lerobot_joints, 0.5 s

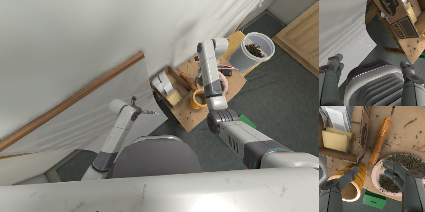R joints 47 6 -6 76 12 -106 42, 648 -320 465, -15 5 -99, 79 -59 -15, 58, tips 0 -38 146, 12 37 147, -12 37 147. L joints 1 10 -28 119 14 -80 107, 415 86 424, 7 -37 -93, -20 -92 35, 126, tips 0 75 145, 12 -74 147, -12 -74 147. Torso joints 60. Camera 281 -5 1148, 23 -3 -97, -5 -100 2
{"right_j1.pos": 46.6, "right_j2.pos": 6.2, "right_j3.pos": -6.1, "right_j4.pos": 75.8, "right_j5.pos": 12.0, "right_j6.pos": -105.9, "right_j7.pos": 41.5, "right_grip.pos": 46, "right_thumb_x.pos": 0.0, "right_thumb_y.pos": -38.3, "right_thumb_z.pos": 145.9, "right_index_x.pos": 11.5, "right_index_y.pos": 37.0, "right_index_z.pos": 146.6, "right_middle_x.pos": -11.5, "right_middle_y.pos": 37.0, "right_middle_z.pos": 146.6, "left_j1.pos": 0.9, "left_j2.pos": 9.5, "left_j3.pos": -27.7, "left_j4.pos": 119.4, "left_j5.pos": 14.0, "left_j6.pos": -80.3, "left_j7.pos": 107.3, "left_grip.pos": 100, "left_thumb_x.pos": 0.0, "left_thumb_y.pos": 75.1, "left_thumb_z.pos": 145.4, "left_index_x.pos": 11.5, "left_index_y.pos": -74.1, "left_index_z.pos": 146.5, "left_middle_x.pos": -11.5, "left_middle_y.pos": -74.1, "left_middle_z.pos": 146.5, "t1.pos": 60.4}

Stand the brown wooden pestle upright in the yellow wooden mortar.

{"right_j1.pos": 48.4, "right_j2.pos": 4.7, "right_j3.pos": -3.3, "right_j4.pos": 87.0, "right_j5.pos": 9.5, "right_j6.pos": -113.0, "right_j7.pos": 40.7, "right_grip.pos": 47, "right_thumb_x.pos": 0.0, "right_thumb_y.pos": -38.6, "right_thumb_z.pos": 145.9, "right_index_x.pos": 11.5, "right_index_y.pos": 37.5, "right_index_z.pos": 146.7, "right_middle_x.pos": -11.5, "right_middle_y.pos": 37.5, "right_middle_z.pos": 146.7, "left_j1.pos": 1.9, "left_j2.pos": 9.9, "left_j3.pos": -28.5, "left_j4.pos": 127.1, "left_j5.pos": 11.0, "left_j6.pos": -82.6, "left_j7.pos": 108.1, "left_grip.pos": 100, "left_thumb_x.pos": 0.0, "left_thumb_y.pos": 75.2, "left_thumb_z.pos": 145.4, "left_index_x.pos": 11.5, "left_index_y.pos": -74.1, "left_index_z.pos": 146.5, "left_middle_x.pos": -11.5, "left_middle_y.pos": -74.1, "left_middle_z.pos": 146.5, "t1.pos": 9.8}
